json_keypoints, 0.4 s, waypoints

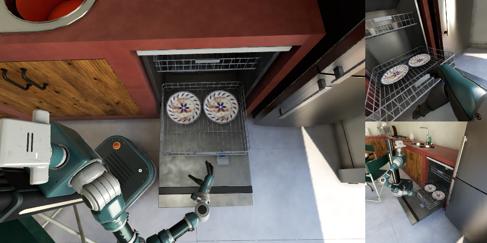R 367 -363 363, 18 77 -61, 98 -17 7, 96, tips 15 -12 123, 21 106 124, 4 106 125, -13 107 122, -28 104 102. Camera 291 -348 1449, 19 21 -96, 69 -72 -2
{"arm": {"points": [344.9, -455.0, 436.5, 309.9, -352.7, 358.6, 423.8, -372.8, 367.3], "thumb": [15.0, -12.2, 123.0], "index": [21.4, 106.0, 123.9], "middle": [4.0, 106.3, 125.3], "ring": [-12.5, 106.7, 121.6], "little": [-28.1, 104.4, 102.2]}}

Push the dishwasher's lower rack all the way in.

{"arm": {"points": [345.2, -455.2, 386.0, 310.0, -353.0, 308.1, 423.9, -373.0, 316.7], "thumb": [14.9, -12.0, 123.1], "index": [21.6, 106.4, 124.1]}}
